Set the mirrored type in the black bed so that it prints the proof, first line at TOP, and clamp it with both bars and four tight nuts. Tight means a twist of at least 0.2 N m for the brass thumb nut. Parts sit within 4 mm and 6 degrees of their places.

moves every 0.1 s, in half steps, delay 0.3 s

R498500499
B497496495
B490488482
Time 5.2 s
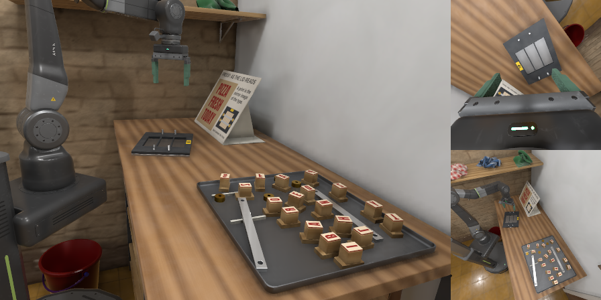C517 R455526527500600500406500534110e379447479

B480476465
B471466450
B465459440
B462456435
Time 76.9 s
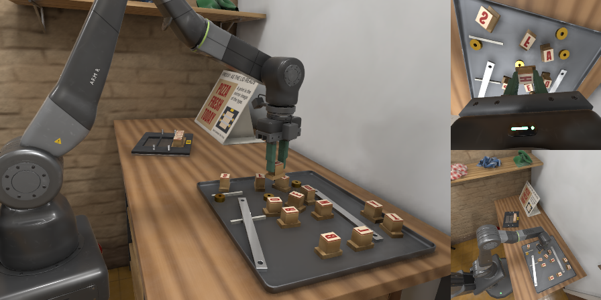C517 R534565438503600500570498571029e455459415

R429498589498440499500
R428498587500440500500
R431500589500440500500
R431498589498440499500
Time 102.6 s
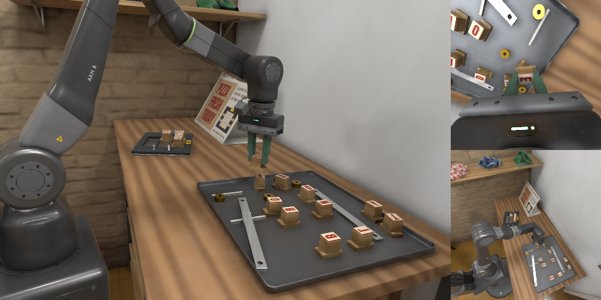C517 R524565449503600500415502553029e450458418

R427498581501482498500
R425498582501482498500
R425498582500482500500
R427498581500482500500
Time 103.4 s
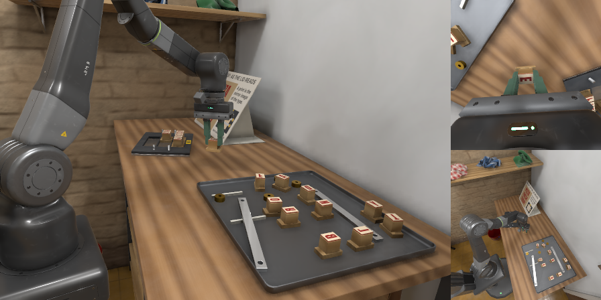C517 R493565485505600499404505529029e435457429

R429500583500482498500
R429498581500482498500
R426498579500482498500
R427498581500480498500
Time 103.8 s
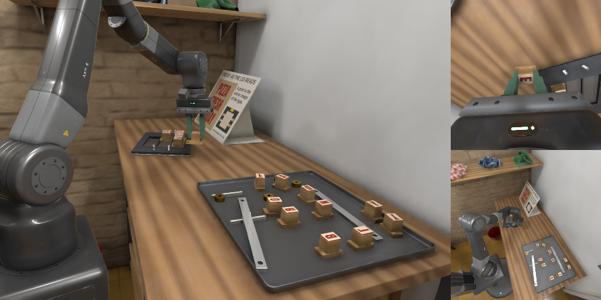C517 R478565503507600500401507515029e430459437

R429498581500482498500
R429498581500484500500
R430502578500486500500
R438520568
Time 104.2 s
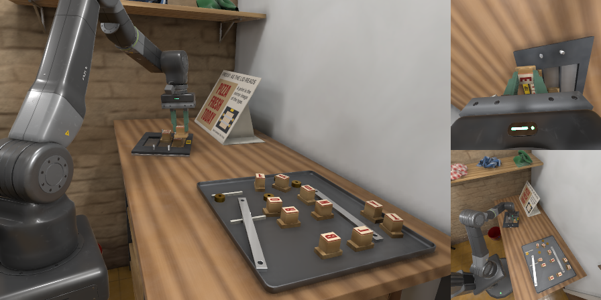C517 R462565521509600500400509502029e424464446

R449538555502496500500
R471546532
R490540509
R499524496
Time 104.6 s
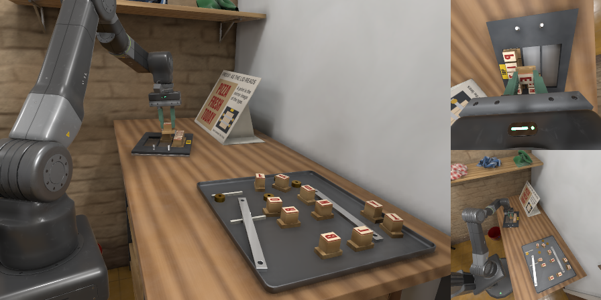C517 R449569537509600500401509495029e418471457

hold
hold
hold
hold
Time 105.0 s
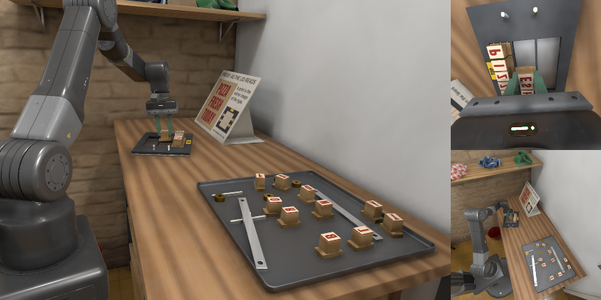C517 R448575538509600501401509495029e418473460

R501498498
R503498495
hold
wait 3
R498502499500498500500
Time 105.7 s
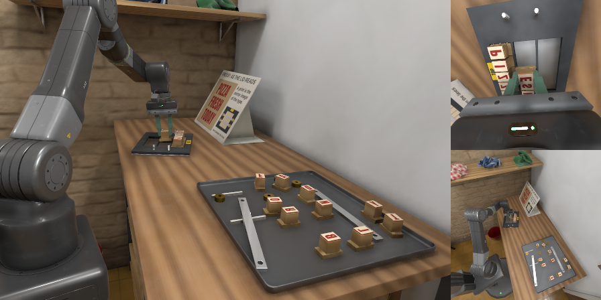C517 R448575538509600501401509495029e418473460

R498506499
R499506496
R497504497
hold
R497502497499500506500
R500504498499500513500
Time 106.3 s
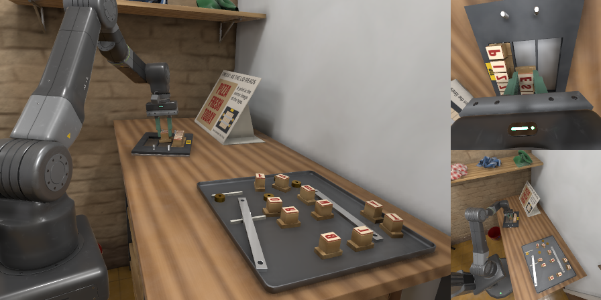C517 R448577538509600501401509494029e418473460

R500508500499500513500
R500508500500500510500
R500504498
hold
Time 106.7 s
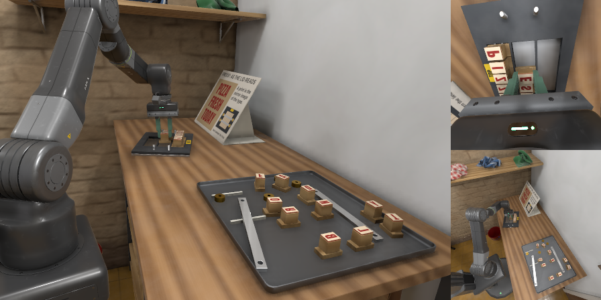C517 R448578538503600500400503494029e420474461

hold
R498500499500500500511
hold
hold
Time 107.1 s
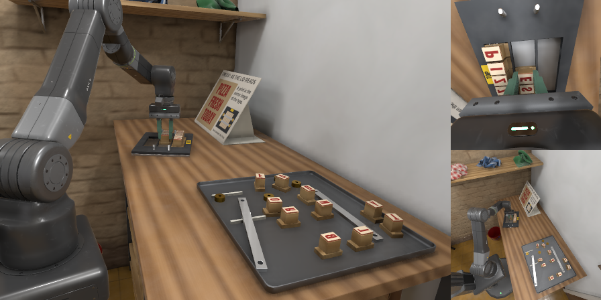C517 R448579538501600500400501494029e421475461

hold
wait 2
R501482496
R499458496
R510444483500504500500
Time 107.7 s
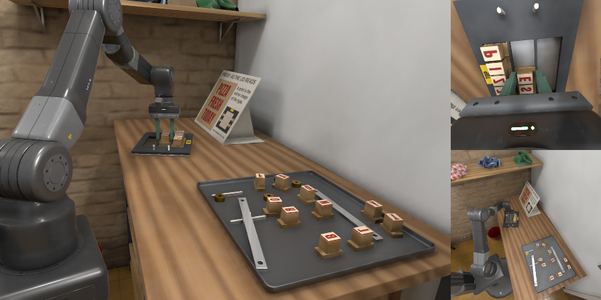C517 R447579538500600500400500494040e420475462

R529448456500510500503
R547464429500522500500
R557480412500536500500
R560494407500548500500
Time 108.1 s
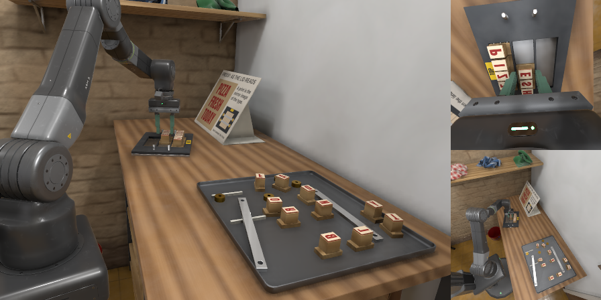C517 R449571536500600500400500496040e421470456

R562498407500558500500
R562498407500562500500
R562498407500562500500
R562498405498562500500
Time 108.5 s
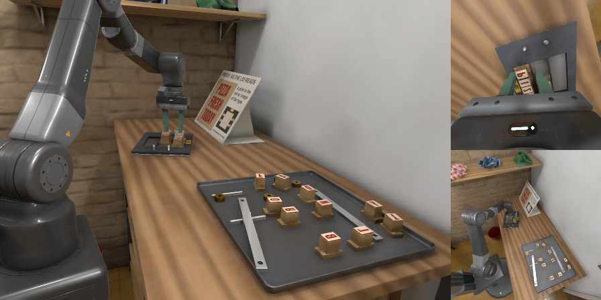C517 R461567518500600500403500525043e426462444

R562498407498562500500
R562498407500562500500
R560498407500562498500
R560498406500562498500
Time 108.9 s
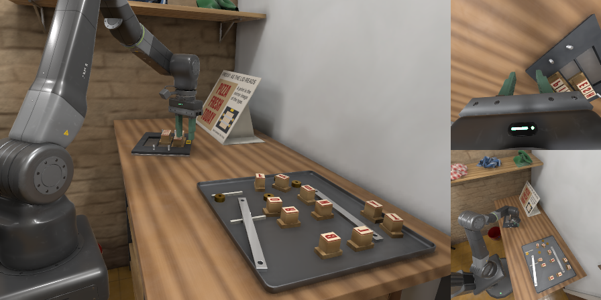C517 R475567498500600500425500566043e431458434

R560498407498562500500
R562498407498562500500
R562498407500562498500
R562500407500562498500
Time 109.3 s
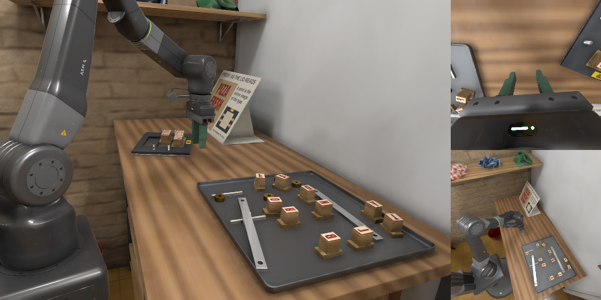C517 R488567479500600500462500593043e435455424

R562498407500562498500
R560498407500562500500
R560498407500562500500
R560500407498562499500
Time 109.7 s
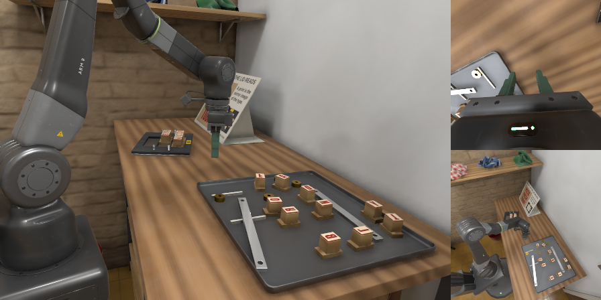C517 R502567459500600500508500600043e440454417

R563500409498560499500
R561498409500560500500
R561498409500562500500
R560498407498562499500
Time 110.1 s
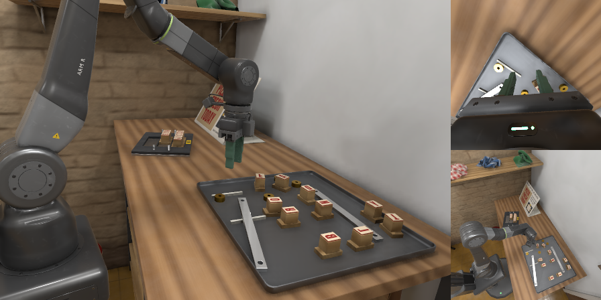C517 R517567437500600500556500583043e446455411

R562498407498560499500
R559498410500552498500
R556500415500540500500
R548500427498526500500
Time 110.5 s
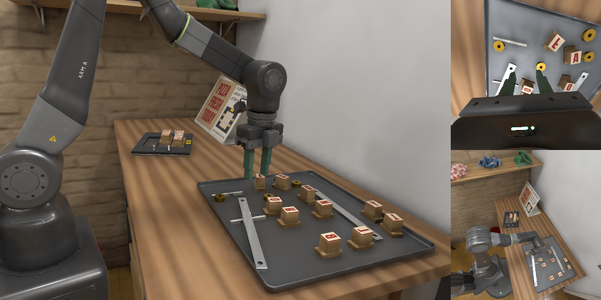C517 R528567420500600500584500554043e454457406

R536500446498512499500
R519498469500504498500
R507496486
hold
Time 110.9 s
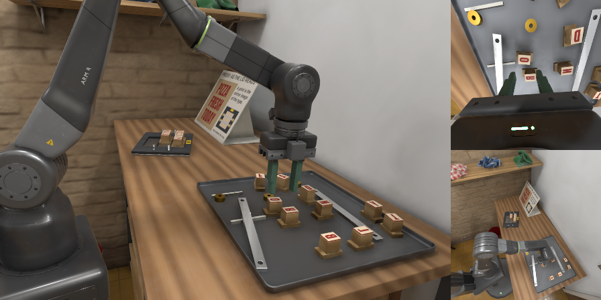C517 R540567403499600500596501530043e462460401

hold
hold
hold
R496498501
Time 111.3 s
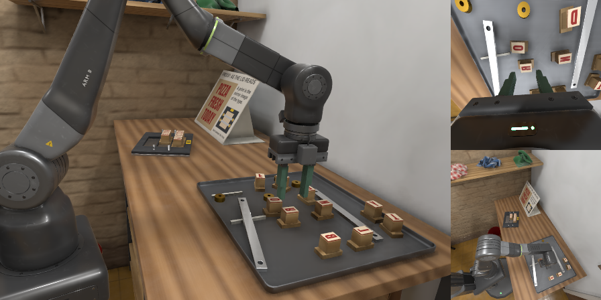C517 R542567400500600500596500529043e463460400

R495498503
hold
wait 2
R498516500
R498534500
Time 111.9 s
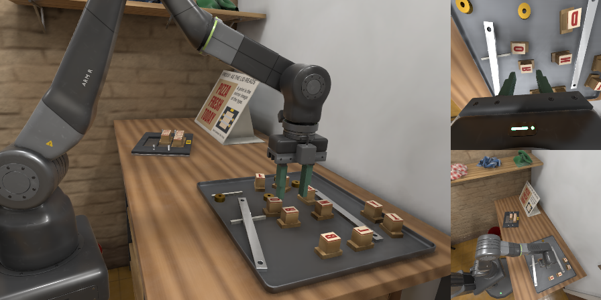C517 R542567401500600500596500529043e462460400

R500544500
R498544500
R498536500
R498526500
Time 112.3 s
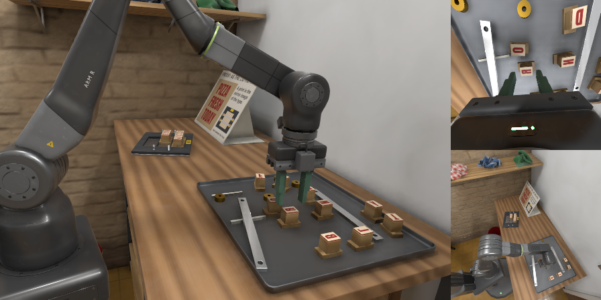C517 R542573401500600500596500529043e466462401

R498514500
hold
hold
R498498500500500500460
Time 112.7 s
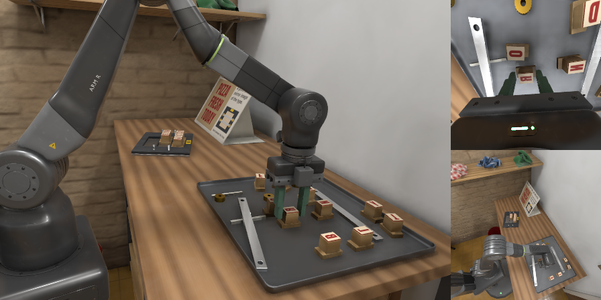C517 R542580401500600500596500529043e469464402

R498498500500500500460
R498498500500500500460
hold
R496498499500500500490
R496498499500500500490
R498498500500500498490
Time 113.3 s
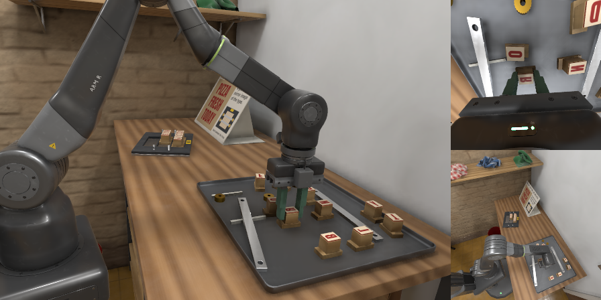C517 R542580401500600500596500529029e469464402

hold
hold
hold
hold
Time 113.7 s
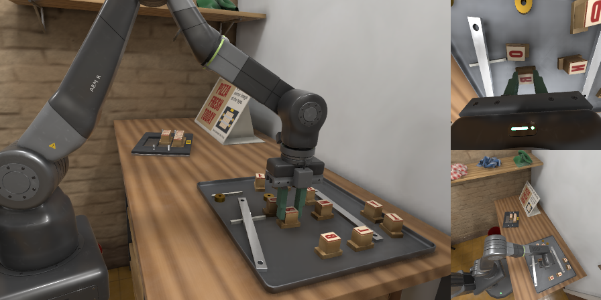C517 R542580401500600500596500529029e468464402

hold
R498472500
R495444503
R482430521500496500500
R467436543500490500500
R450458567500476500500
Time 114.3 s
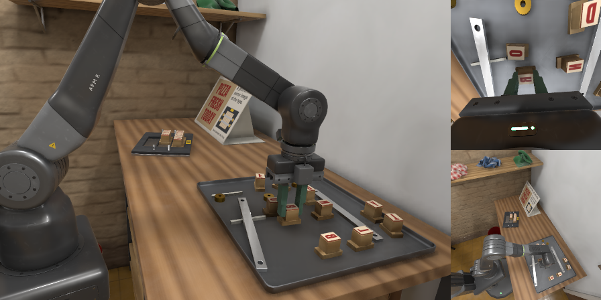C517 R542574401500600500596500529029e465462401

R438482583500460500500
R433496590500444500500
R432498592500436498500
R432498592500434498500
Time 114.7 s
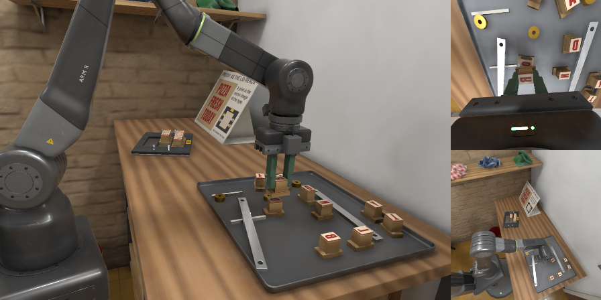C517 R532565414501600500589499545029e454457404

R431498591500434498500
R433498590500434500500
R434498592500434500500
R434500592500434498500
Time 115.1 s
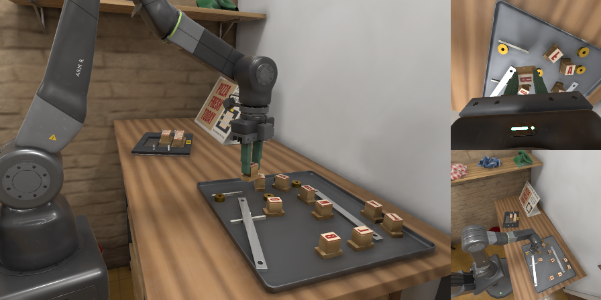C517 R518565434502600499558499582029e444454410

R433500590500434498500
R433498590500434498500
R433498590498434499500
R434500592498434499500
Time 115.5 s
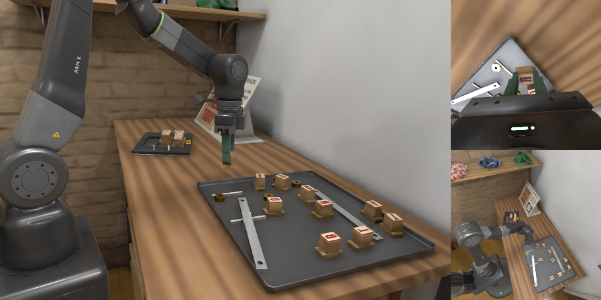C517 R504565453504600500512500599029e437453415

R434500592498434500500
R434500592498434500500
R433498590498434499500
R433500590498434499500
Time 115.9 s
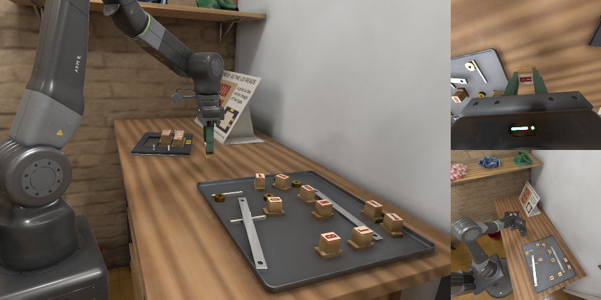C517 R490565473505600499464502593029e432453421

R433498590498436499500
R435500590498436499500
R435500590498434499500
R435498590496434499500
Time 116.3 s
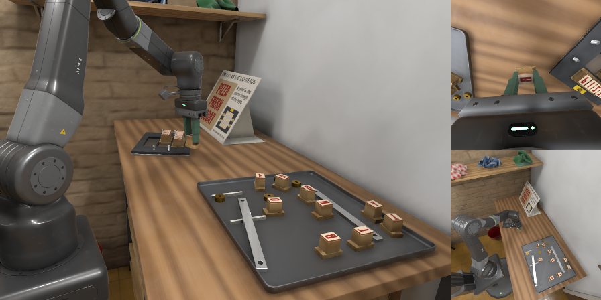C517 R476565493507600500424505565029e427456430

R433498590496436499500
R433500590496442499500
R437502587498450499500
R442518578498466500500
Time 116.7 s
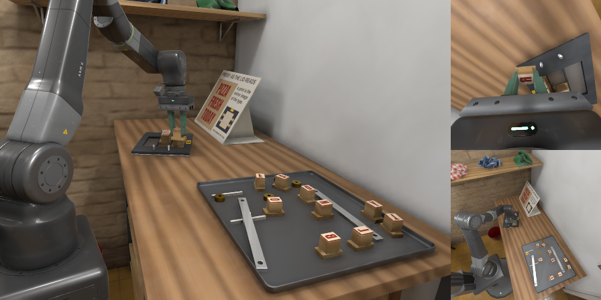C517 R460565515508600500402508516029e423460440

R451536563500482500500
R472546536
R490542511
R501524498
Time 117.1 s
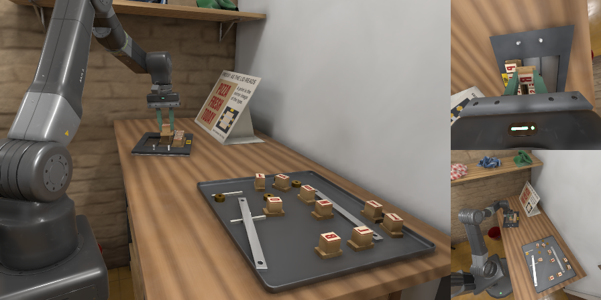C517 R449569530509600500401509495029e418467452

hold
R500498498
hold
hold
